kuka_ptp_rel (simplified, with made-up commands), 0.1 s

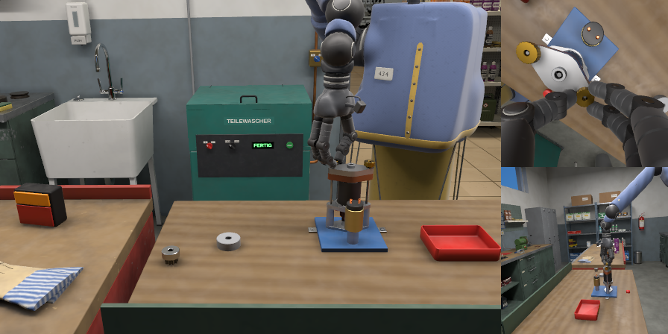R joints 140 6 -141 112 -34 32 -149, 690 7 206, 0 0 -100, 93 -37 0, 13, tips 0 -21 176, 15 14 177, -15 14 177. Torso joints 673. Base. Camera 1693 438 578, -78 -53 -34, -56 83 -2

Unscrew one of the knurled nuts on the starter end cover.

PTP_REL {A1 -0.49, A2 0.59, A3 0.86, A4 -0.06, A5 -1.22, A6 -0.18, A7 0.67}
GRIP(7.6)
SET_thumb({thumb_x 0.0, thumb_y -9.1, thumb_z 3.0})
SET_index({index_x 0.0, index_y 8.0, index_z 2.0})
SET_middle({middle_x 0.0, middle_y 6.0, middle_z 2.0})
SET_torso({t1 0.8})
